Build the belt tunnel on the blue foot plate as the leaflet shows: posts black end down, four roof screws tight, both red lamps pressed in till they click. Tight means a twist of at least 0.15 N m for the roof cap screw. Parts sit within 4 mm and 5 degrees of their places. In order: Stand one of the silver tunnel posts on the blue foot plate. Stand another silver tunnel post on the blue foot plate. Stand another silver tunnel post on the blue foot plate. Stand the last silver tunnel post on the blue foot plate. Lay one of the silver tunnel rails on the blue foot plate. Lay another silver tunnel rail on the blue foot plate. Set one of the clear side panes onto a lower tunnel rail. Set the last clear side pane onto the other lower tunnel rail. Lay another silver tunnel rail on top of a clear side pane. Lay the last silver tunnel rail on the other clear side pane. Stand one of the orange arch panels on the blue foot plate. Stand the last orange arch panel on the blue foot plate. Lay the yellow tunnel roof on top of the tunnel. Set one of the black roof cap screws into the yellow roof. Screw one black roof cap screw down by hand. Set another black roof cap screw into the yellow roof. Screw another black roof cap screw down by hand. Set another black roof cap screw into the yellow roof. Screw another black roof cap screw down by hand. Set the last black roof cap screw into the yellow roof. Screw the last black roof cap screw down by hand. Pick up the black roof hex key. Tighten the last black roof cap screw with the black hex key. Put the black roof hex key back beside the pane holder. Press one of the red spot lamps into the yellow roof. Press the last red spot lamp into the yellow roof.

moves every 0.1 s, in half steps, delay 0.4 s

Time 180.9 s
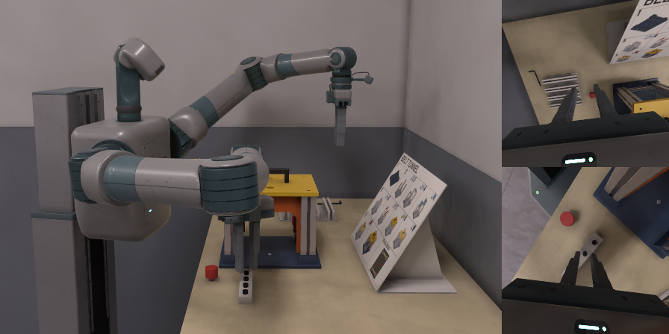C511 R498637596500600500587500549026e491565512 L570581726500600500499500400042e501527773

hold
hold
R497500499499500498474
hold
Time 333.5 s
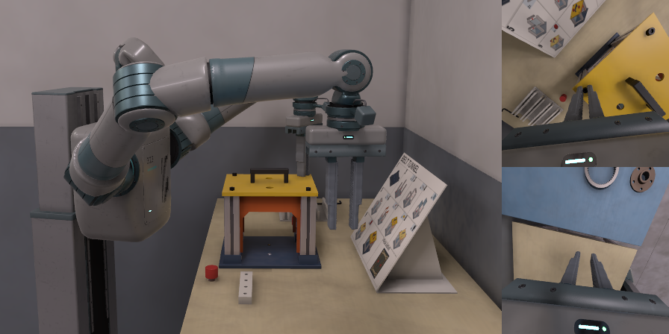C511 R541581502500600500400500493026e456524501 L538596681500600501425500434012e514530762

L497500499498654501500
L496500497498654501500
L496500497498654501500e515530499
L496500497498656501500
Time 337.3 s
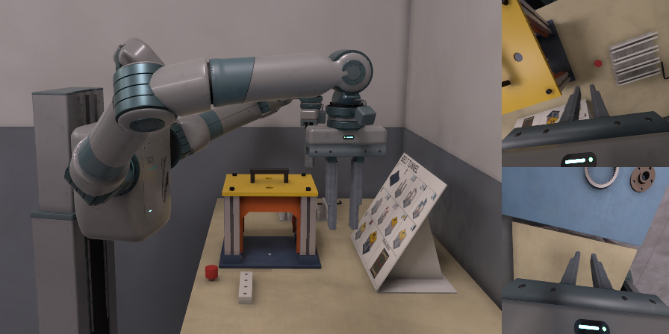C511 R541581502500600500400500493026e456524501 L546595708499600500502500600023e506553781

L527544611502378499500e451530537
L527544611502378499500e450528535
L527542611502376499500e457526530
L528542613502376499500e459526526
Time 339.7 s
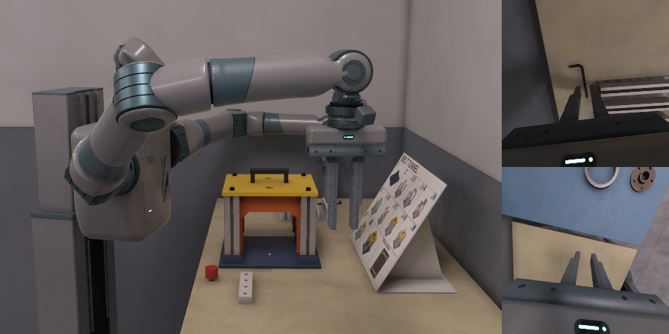C511 R541581503500600500400500493026e456524501 L568641793499600500507500400023e483573798

L498496496
L498494496
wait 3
L497510499
L496522500502500499500
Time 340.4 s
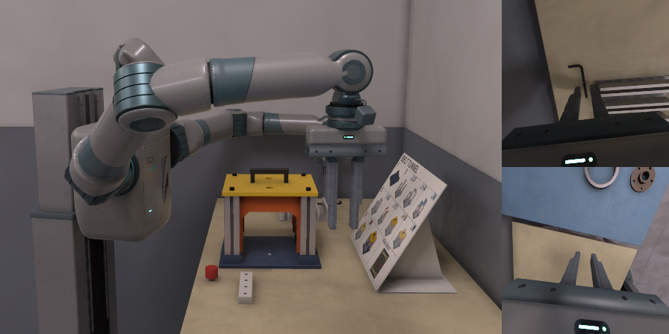C511 R541581503500600500400500493026e456524501 L568641792500600500506500400023e483572798

L494532501
L496532500
L496522500
L497510499
hold
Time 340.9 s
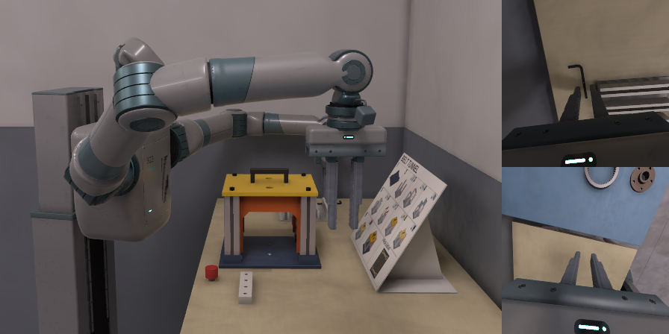C511 R541581502500600500400500493026e456524501 L568643792500600500506500400023e483573799

L499498498499498498477
hold
hold
L497498499500500500500
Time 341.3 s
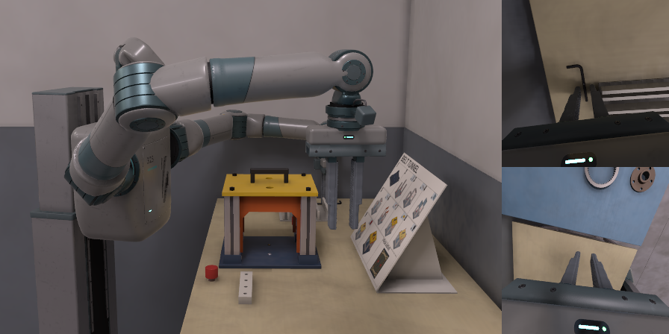C511 R541581503500600500400500493026e456524501 L568647793500600500506500400023e483574799

hold
hold
hold
hold
hold
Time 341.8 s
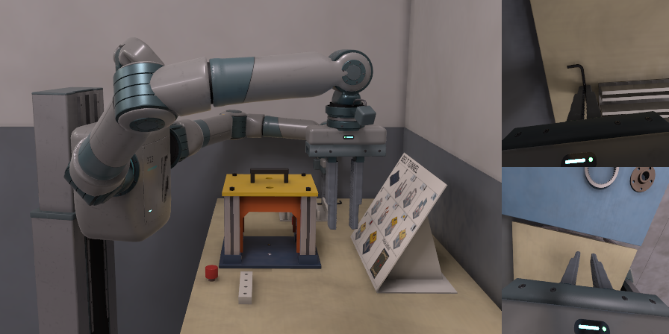C511 R541581502500600500400500493026e456524501 L568647793500600500507500400006e483574799

L497500499
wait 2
R498498514503494501497 L497486499
R500496533507488501497 L497468499e503488496
R504494567514476502500 L497432493
R508492599520464504500 L495400480497500499500
R511490634526452503500 L490378452495498498500
R514488658532444502500 L484370421492496497500
R515488670536440501500 L478378391490496498500
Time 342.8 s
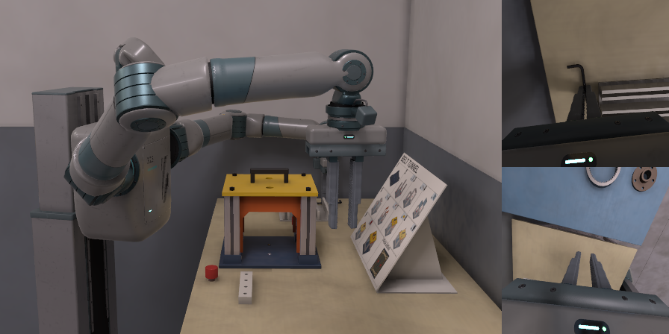C511 R541580506499600502401500489023e457523501 L568645793500600500507500400006e482572799

R514486673539440497500e559512536 L474390368486494498500
R515486675539440494500 L472406354483494497500e512478492
R515484675540440492500 L469420344481494498500e515474490
R514482677541442489500 L467430339480494496500
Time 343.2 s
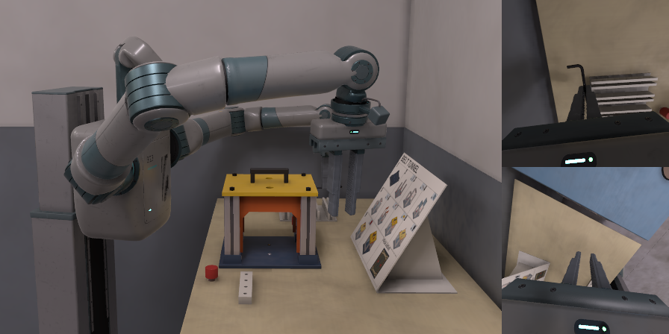C511 R544579528495599516407501463023e464524505 L566626784502600497508497400006e481569799

R515484675542442486500 L467436334480492496500
R516484676545444483500 L468442331479492497500
R516482676546446480500 L468442331479492497500
R516482676547448477500e567540547 L468444331479494497500
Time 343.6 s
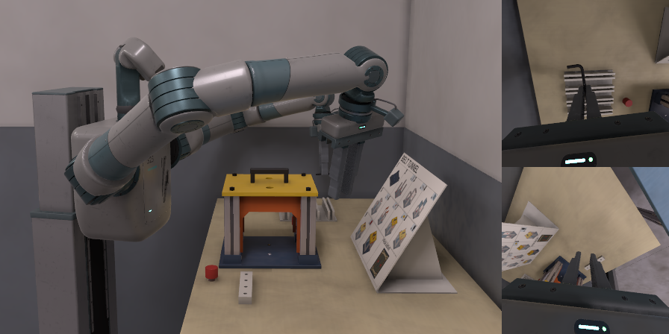C511 R547577557489594533425514435023e474526511 L562611761505599489512489401006e483566798

R515480675546450476500 L467444330479494497500e545464469
R517480674547452473500 L467444330479494497500e550460465
R517480674548454470500 L467444330479492499500e555456458
R517480674549456468500 L467442330479492499500e560458453
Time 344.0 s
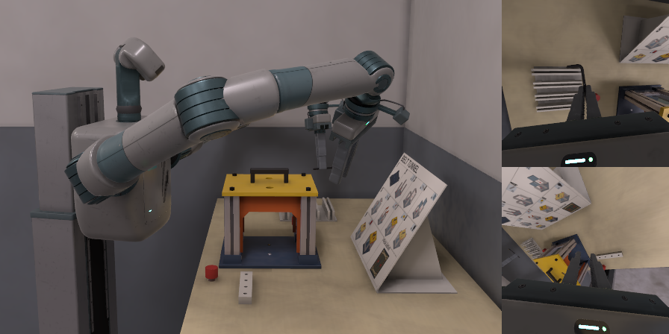C511 R550575586484585550451538421023e485532518 L557601734508598479516478404006e488562795

R515480670548458466500 L467442330479494497500e561452446
R515480659546462467500 L467442330479494497500e563452441
R512482641541468469500 L467442330477494498500e564450434
R509486607533478475500 L467442330477494498500e565448427
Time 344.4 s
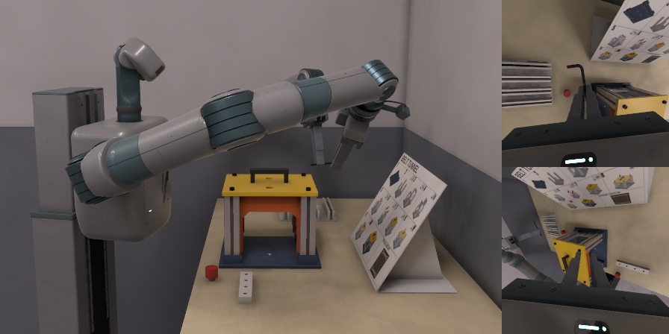C511 R553572615479573565481563424023e496539529 L553592707511595470519468407006e496555789

R506488573523486484500 L468444331478494500500e564446420
R503492539515494490500 L467448340479494499500e558448419
L471452356481496498500e551454422
L478462391486496498500
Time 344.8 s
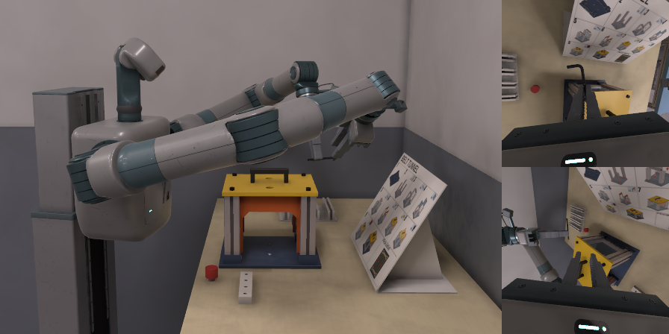C511 R556569640475559576509580441023e506547540 L548583680514591460522458412006e506547779

L485472423488498499500
L490484456
hold
hold
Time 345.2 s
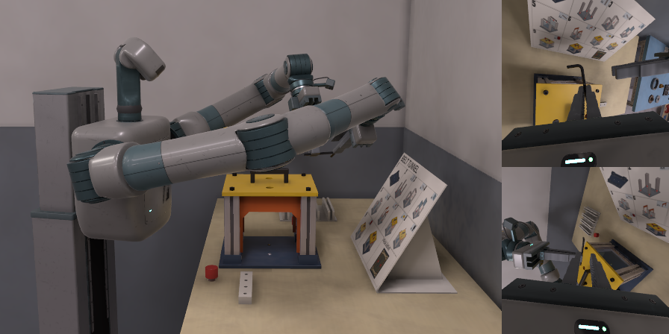C511 R557568647475554580516584448023e508549542 L543575655516586451524449418006e515538766

hold
hold
hold
hold
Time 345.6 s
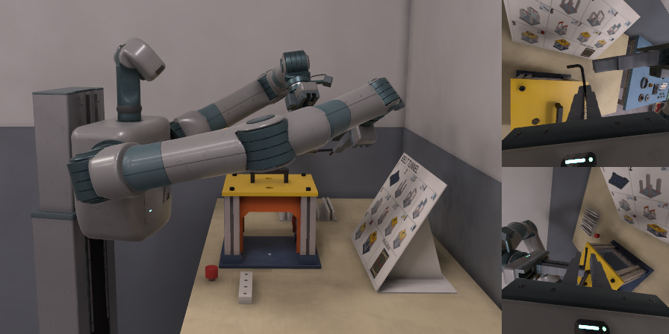C511 R557568648475554580516584448023e508549542 L542573648516584448525446420006e517537763

R496498495
hold
R496498495
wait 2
R495504503
R492510511499498498500
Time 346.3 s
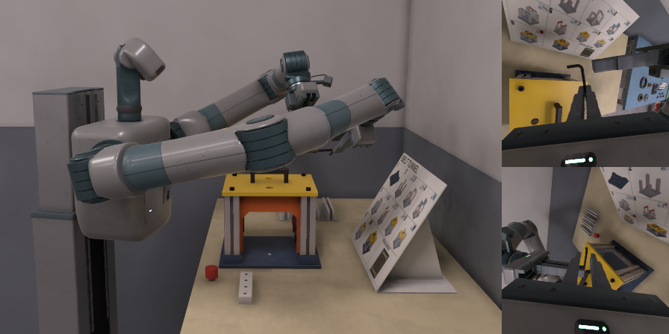C511 R556568647475554580516584448023e507549542 L542573647516584448525445420006e517537763

R487520524
R483528535
R484528536498500501500
R487522528
R491510518
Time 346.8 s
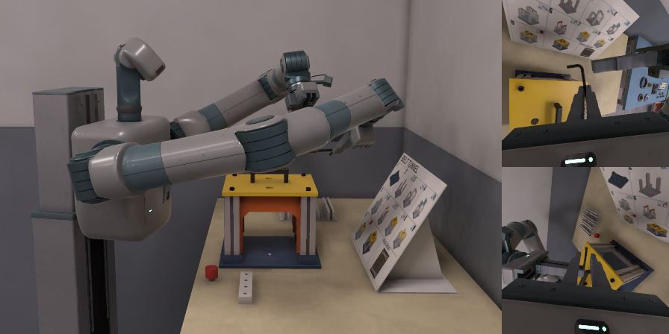C511 R556569648475554580516584448023e507550542 L542573647516584448525445420006e517537763

hold
hold
R496498497499500498477
hold
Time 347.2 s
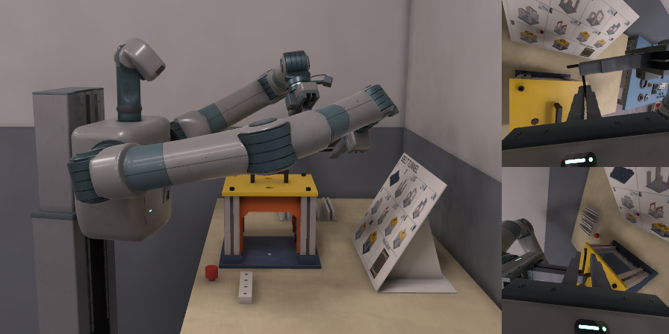C511 R554573653474555579517584448023e509551544 L542573647516584448525445420006e517537763

hold
R497498499
hold
hold
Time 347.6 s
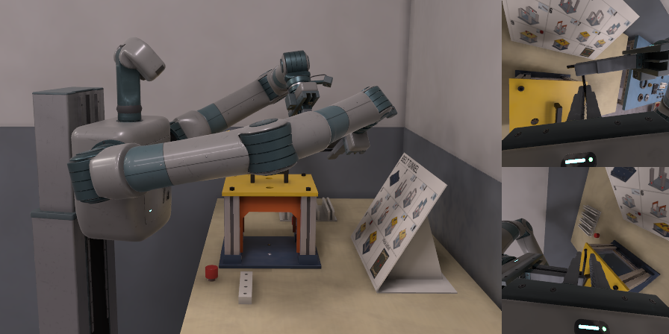C511 R554574654475555579517583447005e509551544 L542573647516584448525445420006e517537763

L497498499500500500518
hold
hold
hold
L497494499
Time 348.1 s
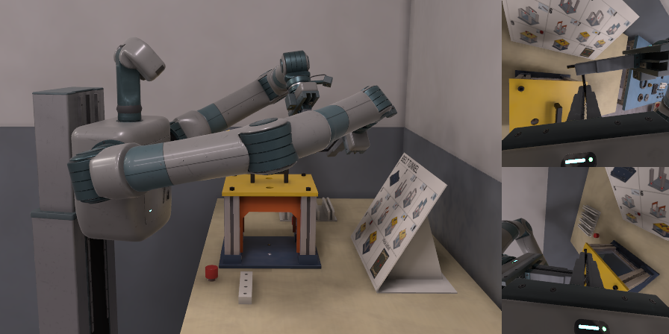C511 R554574654475556579517583447005e509551544 L542573647516584448525445420011e517537763

L495488504
L494478510
L493470517
L495470522502500499500
L502480528503500501500
L517494541508500503500
